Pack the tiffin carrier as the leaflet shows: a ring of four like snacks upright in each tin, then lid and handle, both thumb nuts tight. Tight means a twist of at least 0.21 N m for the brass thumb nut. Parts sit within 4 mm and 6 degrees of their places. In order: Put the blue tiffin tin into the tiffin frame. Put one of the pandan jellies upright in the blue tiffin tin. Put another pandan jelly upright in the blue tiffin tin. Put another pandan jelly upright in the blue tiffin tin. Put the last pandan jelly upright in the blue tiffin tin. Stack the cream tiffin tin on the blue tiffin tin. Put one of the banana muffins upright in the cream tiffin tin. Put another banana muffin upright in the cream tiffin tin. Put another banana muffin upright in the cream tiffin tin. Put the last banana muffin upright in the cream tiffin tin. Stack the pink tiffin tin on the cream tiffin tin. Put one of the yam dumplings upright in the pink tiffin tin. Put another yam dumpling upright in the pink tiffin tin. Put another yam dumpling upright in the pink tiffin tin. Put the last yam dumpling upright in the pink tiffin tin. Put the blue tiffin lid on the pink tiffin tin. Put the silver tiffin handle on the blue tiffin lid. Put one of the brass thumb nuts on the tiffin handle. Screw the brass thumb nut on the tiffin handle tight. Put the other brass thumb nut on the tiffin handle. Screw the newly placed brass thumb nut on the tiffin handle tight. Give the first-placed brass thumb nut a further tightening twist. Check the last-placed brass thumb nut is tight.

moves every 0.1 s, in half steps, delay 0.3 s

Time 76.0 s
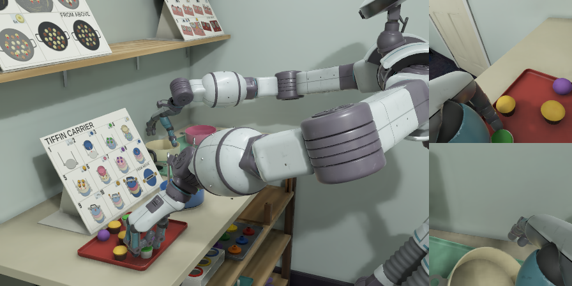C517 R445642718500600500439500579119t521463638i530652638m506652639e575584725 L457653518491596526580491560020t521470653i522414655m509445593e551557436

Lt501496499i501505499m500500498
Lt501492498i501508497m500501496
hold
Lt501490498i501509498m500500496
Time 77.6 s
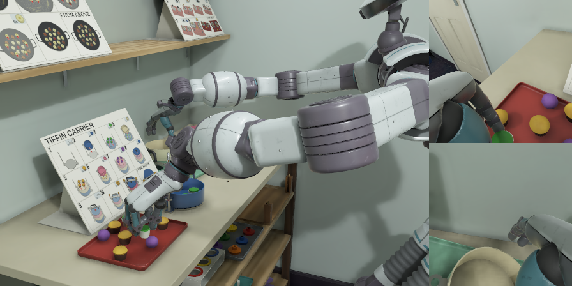C517 R445641718500600500439500579119t521463638i530652638m506652639e575584724 L455642523491596526580492560013t522466652i523420654m509445580e549553438

L471488605500506500500e434492573
R500498500 L471486605500506500500e437492577
L476488604500506500500e439492582
L483492607500506500500e444498581
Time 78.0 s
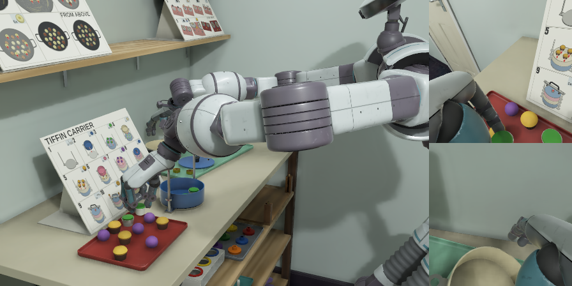C517 R445642718500600500439500579119t521463638i530652638m506652639e575584724 L448636547492596526581491558013t522466652i523420654m509445579e534550451

L489488609e451492578
L500492607500504500500e455494579
L514492606499506502500e460496577
L528496602499506502500e466498573
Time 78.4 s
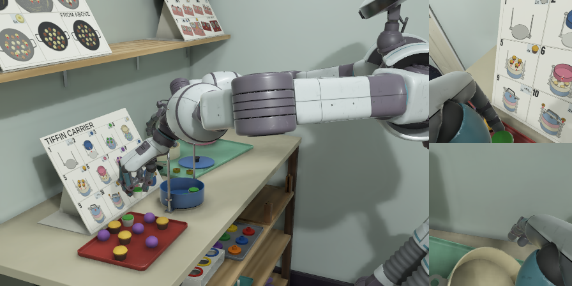C517 R445642718500600500439500579119t521463638i530652638m506652639e575585725 L444633569494596526583491554013t522466652i523420654m509445579e522548468

L545498596502506501500e472502562
L559498588502506501500e477502555
L573506579e480504552
L574502575500504500500e483500551
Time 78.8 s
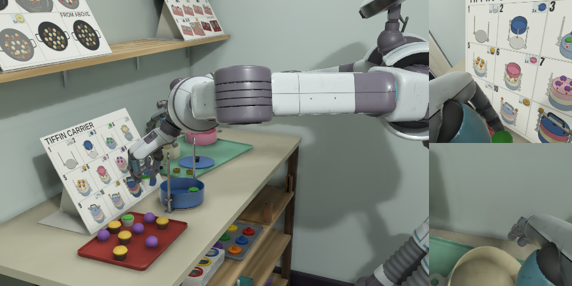C517 R445642718500600500439500579119t521463638i530652638m506652639e575584724 L447632591494596526585491551013t522466652i523420654m509445579e513548484

L571512565e484506554
L563526554e485514546
L539530534e490516533
L516542515e494522521
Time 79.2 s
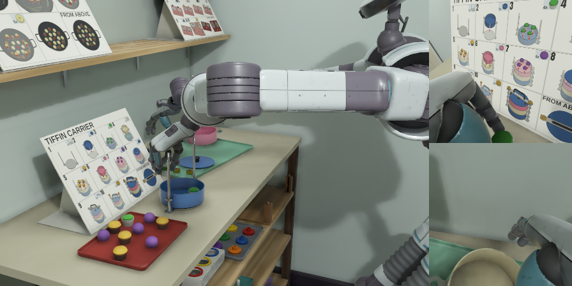C517 R445641718500600500439500579119t521463638i530652638m506652639e575584724 L462632608495596527587491549013t522466652i523420654m509445579e509547496

L503544503
L502542501
L501528498
hold
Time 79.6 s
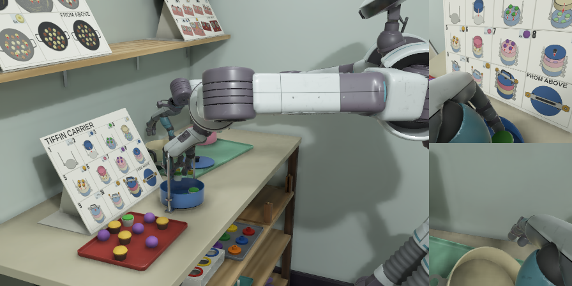C517 R445641718500600500439500579119t521463638i530652638m506652639e575584725 L469640614495596526587491549013t522466652i523420654m509445579e506551503

hold
hold
hold
hold
L500512500
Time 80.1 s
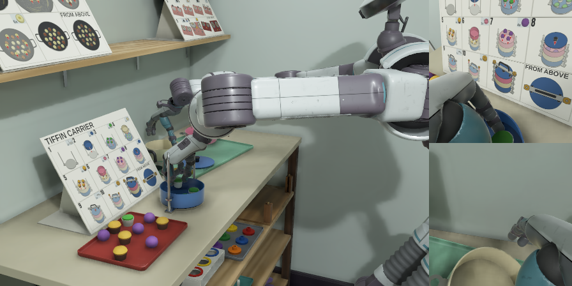C517 R445642718500600500439500579119t521463638i530652638m506652639e575584724 L470644614495596527587491549013t522466652i523420654m509445579e506555504

L502526501
L503532499e499512504
L501526498t501494499i501505499m500500499
L500516500t500498500i500502500m500500499
Lt500501500i500499500m500500501
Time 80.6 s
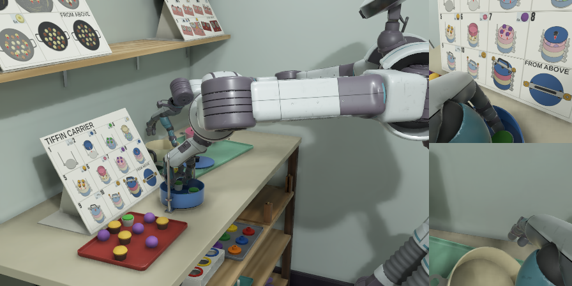C517 R445642718500600500439500579119t521463638i530652638m506652639e575584724 L470648614495596527587491549013t522466652i523420654m509445579e506556504

Lm500500501
Lt500501500i500499500
Lt500501500
Lt500503500i499497500
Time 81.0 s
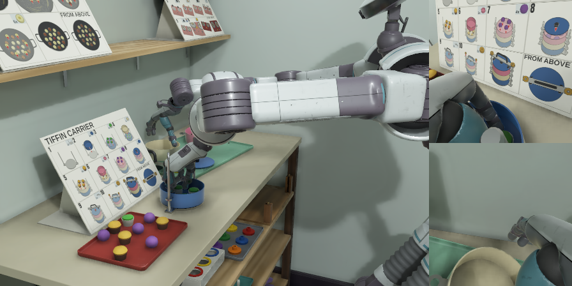C517 R445642718500600500439500579119t521463638i530652638m506652639e575584725 L470651614495596527587491549015t522467653i523419655m509445579e506558505

Lt500506500i499494500m500501504
Lt500506500i499493499m500500507
Lt500503500i500495500m500501509
Li500498500m499500507
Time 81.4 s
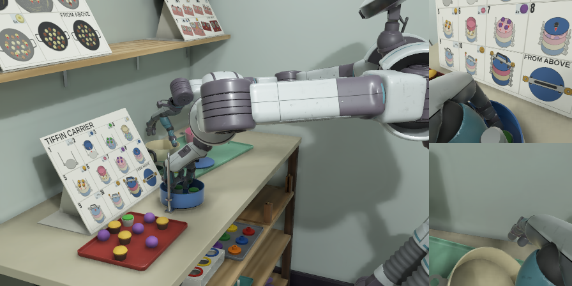C517 R445642718500600500439500579119t521463638i530652638m506652639e575584725 L470651614495596527587491549018t522469653i523417655m509445580e506558505

Lm499500506
hold
hold
L500478500m500500501
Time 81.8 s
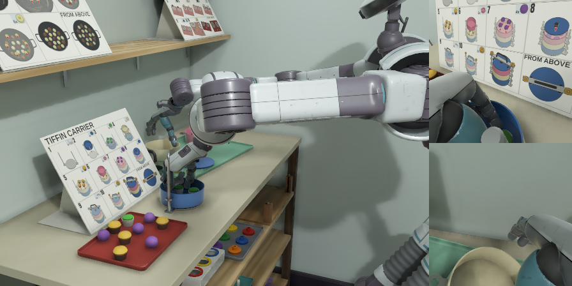C517 R445642718500600500439500579119t521463638i530652638m506652639e575584724 L470651614495596527587491549025t521473653i522411654m509446589e506558505

L500458500
L496444499497504501500e502466494
L492448493496508500500t500502500i499498500e503462493
L472452479491516501500e506460483
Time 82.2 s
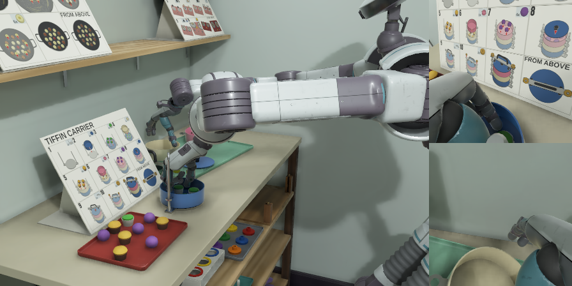C517 R445642718500600500439500579119t521463638i530652638m506652639e575585725 L470649614495596527587491549025t521473653i522411654m508446592e506557504

L452464463485524501500e509466469
L436470454482528502500e512468464
L434480447481530504500e513470466
L432482447483532506500e514474463
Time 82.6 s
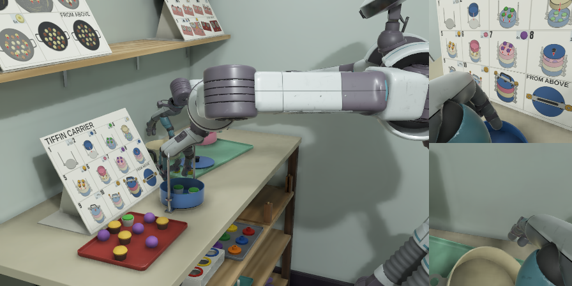C517 R445642718500600500439500579119t521463638i530652638m506652639e575584724 L466638611496597522591494542027t521475653i522409654m508446592e507550502

L433484445482532508500e515480461
L440494437482532508500e517490455
L444494432484532509500e520486452
L454502425485532511500e525488445
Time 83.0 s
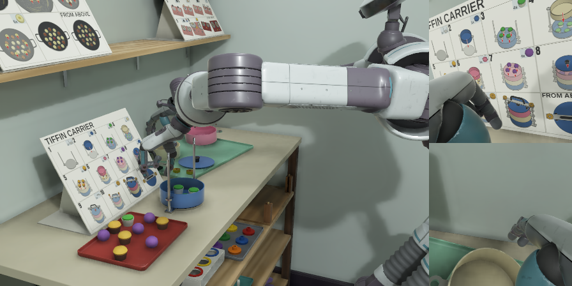C517 R445641718499600500439500579119t521463638i530652638m506652639e575584724 L454633601497599511597500523027t521475653i522409654m508446592e509543495

L466510421485530511500
L477516419487530512500
L489526417487532512500e536508426
L494530419488532515500e537512431
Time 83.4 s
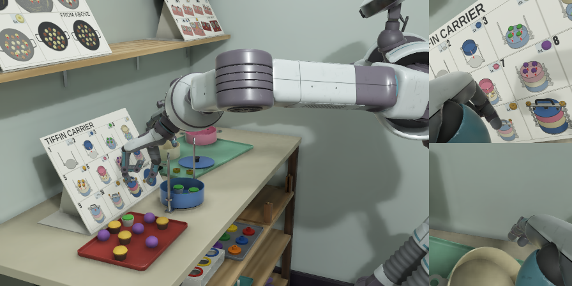C517 R445641718500600500439500579119t521463638i530652638m506652639e575584724 L441633584491600498600509496027t521475653i522409654m508446592e513541485

L498534426489528513500e537514435
L500536449492522510500
L499534474495514507500
L501526492
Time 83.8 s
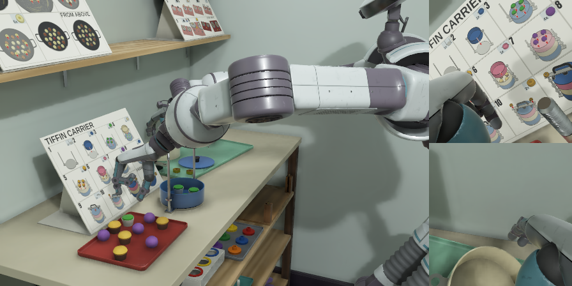C517 R445642718500600500439500579119t521463638i530652638m506652639e575585724 L438638567481598491595516473027t521475653i522409654m508446592e520542471

L498510499
hold
hold
hold
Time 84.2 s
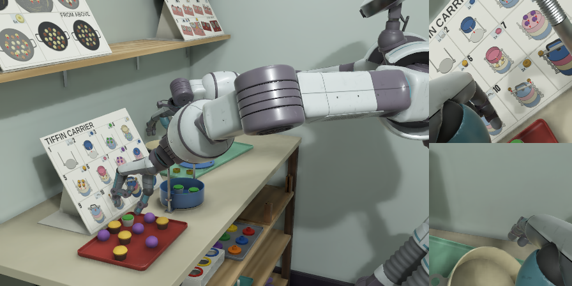C517 R445642718500600500439500579119t521463638i530652638m506652639e575584724 L438644562476597490591519464027t521475653i522409654m508446592e524546465

hold
L501518498
L501534498
L501542498e493518506
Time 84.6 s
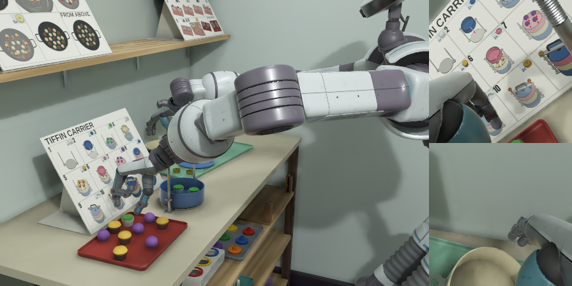C517 R445641718500600500439500579119t521463638i530652638m506652639e575584724 L437644562476597490592519464027t521475653i522409654m508446592e524546465

L501534498
L500520500
L499504502502500501500
L500500500
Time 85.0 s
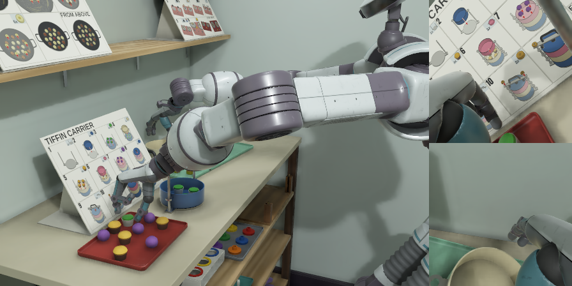C517 R445642718500600500439500579119t521463638i530652638m506652639e575584724 L438650561476597490592519464027t521475653i522409654m508446592e523549466

Lt500499500i500501500
Lt500496500i500504500
hold
Li501504500
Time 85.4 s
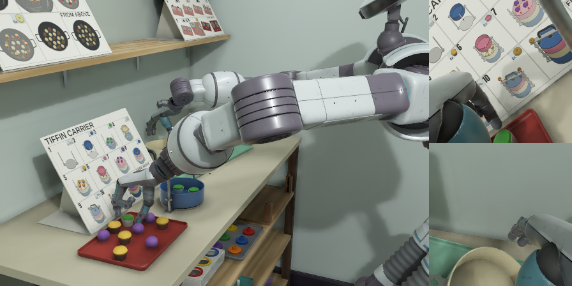C517 R445642718500600500439500579119t521463638i530652638m506652639e575585725 L438652561476597491592519465027t521475653i522409654m508446592e523550466

Lt500497500i501504500
Li501504500
Li500504500
Lt500497500i500504500
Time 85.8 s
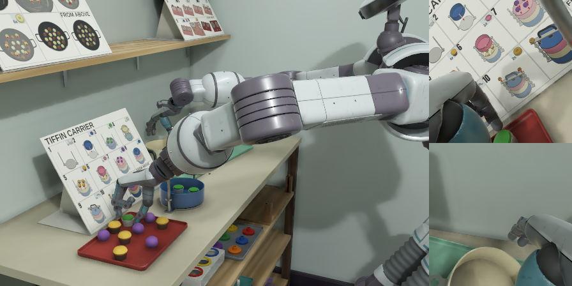C517 R445642718500600500439500579119t521463638i530652638m506652639e575585725 L438652561476597491592519465022t522471653i523413655m508446592e523551466

Li500504500
Lt500501500i499500500
Lt500498500i500503499m500500499
Lt500494499i501507498m500500496
Lt500492499i501509498
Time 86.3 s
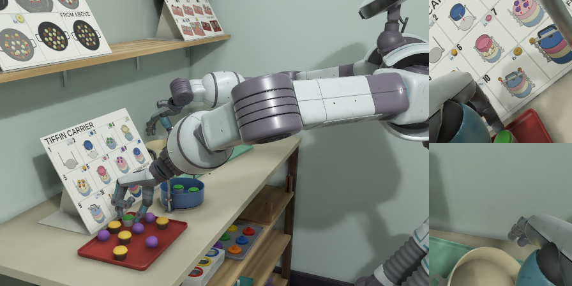C517 R445642718500600500439500579119t521463638i530652638m506652639e575585725 L438652561476597491592519465017t522469653i523417655m508446592e523550466

Lm500500496
Lt501492498m500500496
Lt501491498i501508498m500500496
Lm500500496
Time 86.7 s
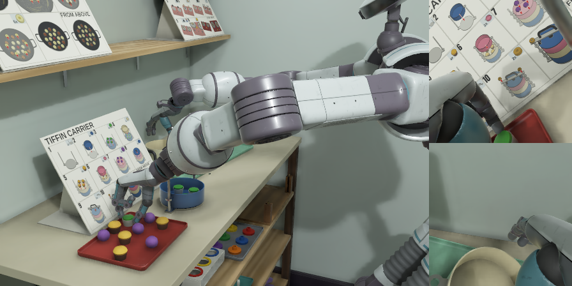C517 R445642718500600500439500579119t521463638i530652638m506652639e575585725 L438652561476597491592519465016t521468653i523419654m508446589e523550466

L500498500m500500496
L500486500
L501470503t501493499m500500496
L505448508e506470496
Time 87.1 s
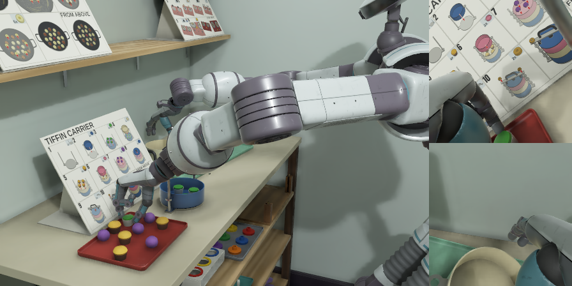C517 R445642718500600500439500579119t521463638i530652638m506652639e575585725 L438652561476597491592519465014t522467652i523419654m508445584e523551466

L513432516e505460498
L518412526i501508499m500499499e504452501
L523404530499502497500e507450498
L524390539498508499500e509444499
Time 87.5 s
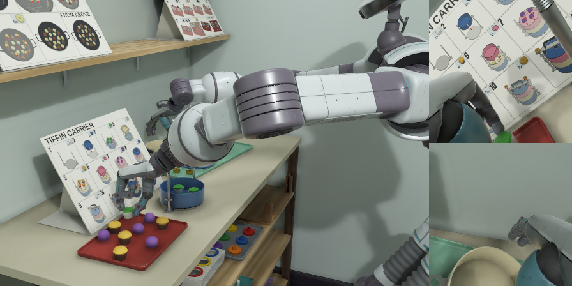C517 R445642718500600500439500579119t521463638i530652638m506652639e575584724 L438646562476597491592519465013t522466653i523420654m509445580e524548465

L528392545500516500500t500492499i501509498e510444497
Re500498500 L538408553501524498500e511450500
L541410562500530500500e509450505
L550430572499532497500t501491498e501458515
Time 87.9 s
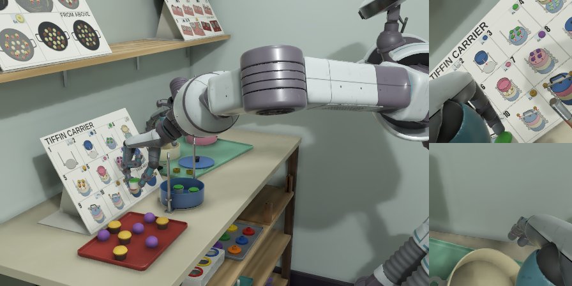C517 R445641718500600500439500579119t521463638i530652638m506652639e575584725 L443623570476597491590519461013t522466653i523420655m509445579e525537464

L551436581501530498500e497462520
L551464581501528498500e489472528
L549502574500528500500e484488532
L539542560502528501500
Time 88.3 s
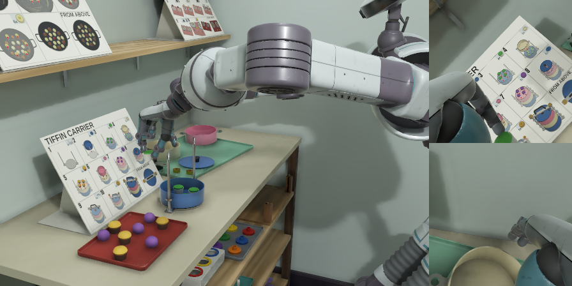C517 R445641718500600500439500579119t521463638i530652638m506652639e575584724 L452606583475597496580519443012t521465653i523421655m509445579e527527465

L530580545503528499500
L518608526501530498500e476556512
L510614514501530498500e482556508
L504614506503528499500e485558505
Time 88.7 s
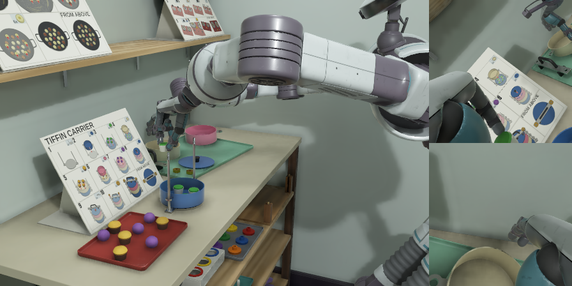C517 R445642719500600500439500579119t521463638i530652638m506652639e575584725 L462609598474597501567519428012t522465653i523421655m509445579e524525472

L504612501502524501500e486558508
Re500502500 L501588498502514501500
L501562498
L501538496
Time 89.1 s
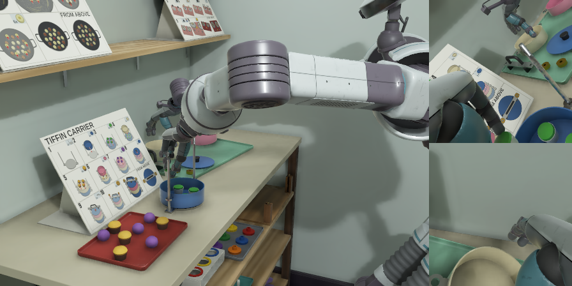C517 R445642718500600500439500579119t521463638i530652638m506652639e575584724 L464630601476597506553518417012t522465653i523421655m509445579e519536474

hold
hold
hold
L500514500
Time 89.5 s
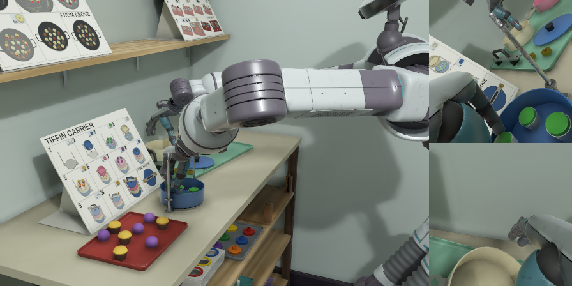C517 R445642718500600500439500579119t521463638i530652638m506652639e575584725 L464644601476597508547519414012t522465653i523421655m509445579e518545475

L502528501
L502534501499502502500
L499526502t501494499i501507499
L500516500500500500500t500498500i500502500
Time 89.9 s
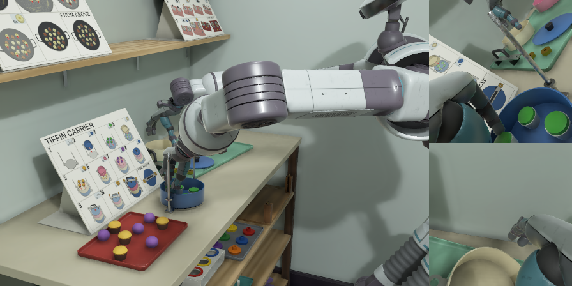C517 R445641718500600500439500579119t521463638i530652638m506652639e575584725 L465645601476597508548519414012t522465653i523421655m509445579e518546475

Lt500501500i500499500
hold
Lt500501500
Lt500501500i500499500
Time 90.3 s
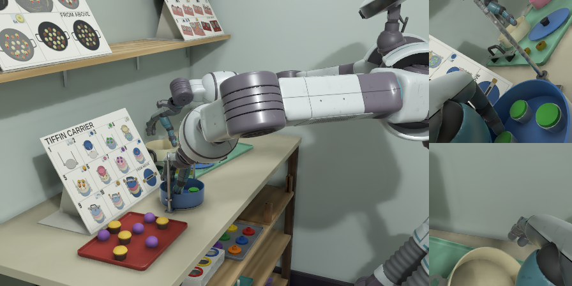C517 R445642718500600500439500579119t521463638i530652638m506652639e575584725 L465650602476597508547519414012t522465653i523420655m509445579e517550475

Lt500503500i499497500
Lt500507500i499492500m500501503
Lt500508500i499492499m500501508
Lt500504500i499495499m500502509
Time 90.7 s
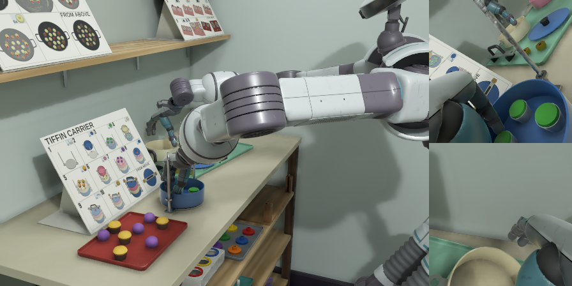C517 R445642718500600500439500579119t521463638i530652638m506652639e575584725 L465650601476597508547519414016t521467653i523418655m509445579e517551475

Li500499500m500501509
Lt500499500m500500506
Lm500500503
Lm500499502
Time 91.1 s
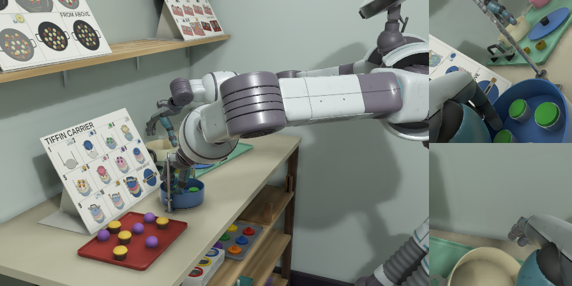C517 R445642718500600500439500579119t521463638i530652638m506652639e575584725 L465650601476597508547519414026t521474653i522410654m509446587e517551475

hold
hold
R499512497 L500478500e501476503
R500524496t500502502i500499502m500498502 L500452500t500502500i500499500m500500501
R501528498t500506503i500496504m500495504 L499420502i499498500
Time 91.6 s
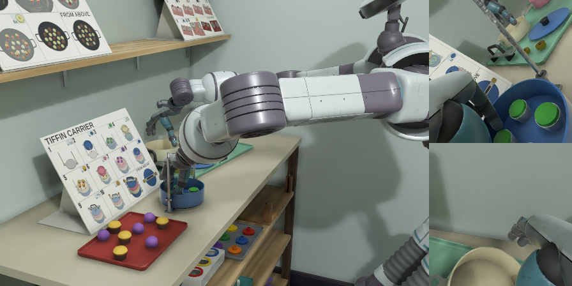C517 R445642718500600500439500579119t521463638i530652638m506652639e575584725 L465650601476597508547519414025t521473653i522410655m509446592e517551475

R502530501t500506503i500495504m500495504 L502406501t500502500
R500514500i500493505m500495504 L499390502e514408497
Ri500494505m500495504 L501388498i500499500
Ri500495504m500495504 L498388493e525430484
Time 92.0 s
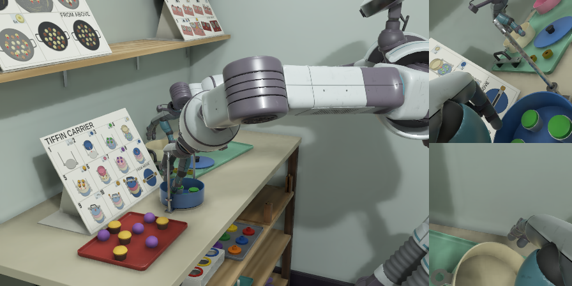C517 R445647718500600500439500579119t521466640i530649641m506649642e575585723 L465639601476597508547519414027t521475653i522409655m509446593e518543475

Rt500496499i500494504m500495504 L495388485e531442475
Rt500494496i500493504m500495503 L490404464500498496500e535462464
Ri500494504m500494504 L484430445498496493500e537484454
Rt500498498i500499500m500494503 L474456426500494489500e538514439
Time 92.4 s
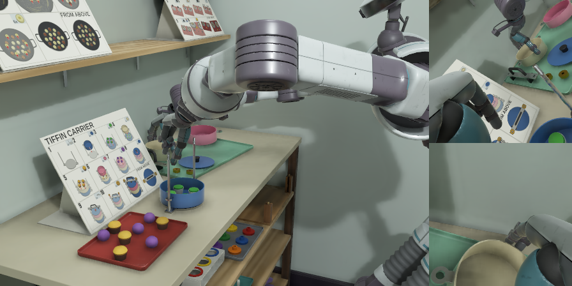C517 R445648718500600500439500579119t521469642i530643646m506644646e575587723 L465618601476597508547519414028t521475653i522408655m509446593e522527472

Ri500501499m500495503 L472492410499494485500e535528441
Rm500495503 L470528399500492483500e531536447
Rm500495503 L467540400500492483500e528534455
Rt500501501i500499501m500499500 L467546402500490483500e526532461
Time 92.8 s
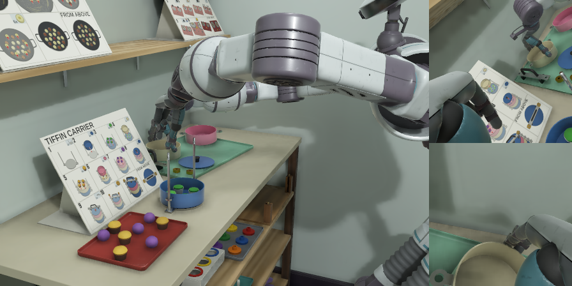C517 R445647718500600500439500579119t522464638i530637649m506636651e575587724 L461602588481598507551516415028t521475653i522408655m509446593e530523463

Rt500507504i500494502m500498499 L470554403500490483500e521536467
Rt500514508i500488504m500495500 L470550405500492483500
Rt500521509i500484504m500491501 L470552403500492483500
Rt500518507 L470554403500490483500
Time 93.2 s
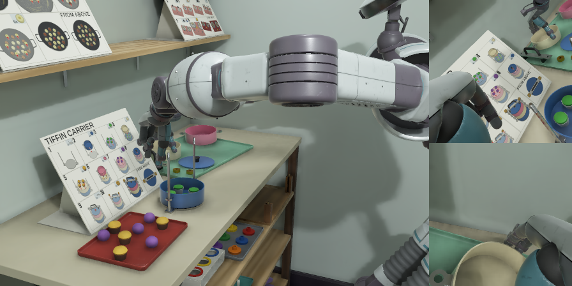C517 R445648718500600500439500579119t522465639i530638649m506633653e575587723 L455611567493600506557509419028t521475653i522408655m509446593e536531453

Rt500521507i499485505m500488503 L470554405500490483500e513532482
Rt499518505i499483505m500487503 L469556407502492484500e509530486
Rt498516504i499481506m500485503 L471554408502492484500e509530488
Rt497514503i499479506m501484502 L471558406502490484500e505532491
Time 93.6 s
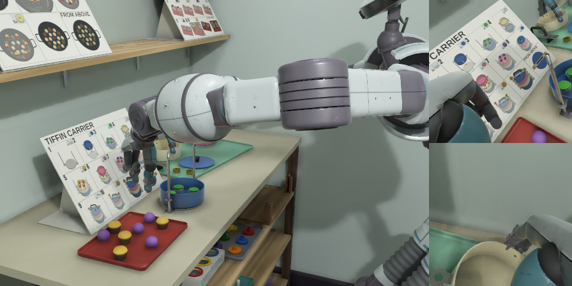C517 R445647718500600500439500579119t522473645i530632650m506632653e575587724 L450621550503600507562503422028t521475653i522408655m509446593e540539446

L468554409502490484500e501526498
L474556417502492484500e494526504
Rt495513503i500478506 L477548429502494488500
L487538455501496492500
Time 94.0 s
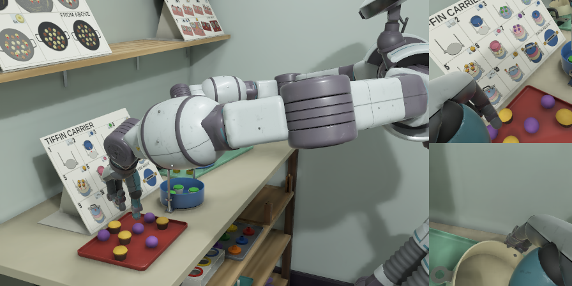C517 R445647718500600500439500579119t524476647i530636650m506634653e575587724 L444633528516598510568496427028t521475653i522408655m509446593e542546444

L493526478
L496514494498498499500
hold
Rt495512503i499477506 L500500500
